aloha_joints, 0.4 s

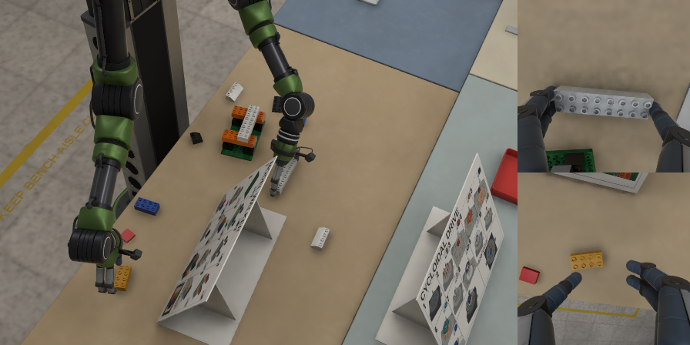R joints 61 7 68 1 -109 1, 254 -536 83, 5 -9 -99, 46 -88 10, 63, tips 0 -40 145, 12 40 146, -12 40 146. L joints -25 1 62 45 -47 98, 399 8 19, 1 0 -100, 18 -98 0, 125, tips 0 71 144, 12 -71 146, -12 -71 146. Torso joints 822. Base. Camera 941 -926 1536, -32 48 -82, 81 58 2
[-0.440, 0.026, 1.077, 0.794, -0.818, 1.714, 0.99, 0.000, 0.071, 0.144, 0.012, -0.071, 0.146, -0.012, -0.071, 0.146, 1.072, 0.124, 1.189, 0.011, -1.906, 0.015, 0.50, 0.000, -0.040, 0.145, 0.012, 0.040, 0.146, -0.012, 0.040, 0.146, 0.822, 0.000, 0.000, 0.000]

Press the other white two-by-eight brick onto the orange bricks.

[-0.451, -0.065, 1.295, 0.711, -0.893, 1.856, 0.85, 0.000, 0.029, 0.150, 0.012, -0.039, 0.152, -0.012, -0.039, 0.152, 1.072, 0.123, 1.190, 0.011, -1.906, 0.014, 0.50, 0.000, -0.040, 0.145, 0.012, 0.040, 0.146, -0.012, 0.040, 0.146, 0.822, 0.000, 0.000, 0.000]
